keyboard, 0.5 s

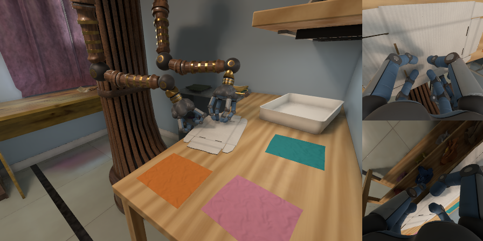R 60 395 789, 48 87 -9, 74 -46 -48, 15, tips 0 0 179, 34 0 132, 0 35 132, -34 0 132. L 193 349 821, -25 91 -33, 16 -30 -94, 39, tips 0 30 179, 29 -1 179, 0 -29 179, -30 0 179. Base. Camera 1178, -1 40 92, 100 4 0

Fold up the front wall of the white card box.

R> d3 r3 s2 l1 L> d1 z16 index 0 1 0
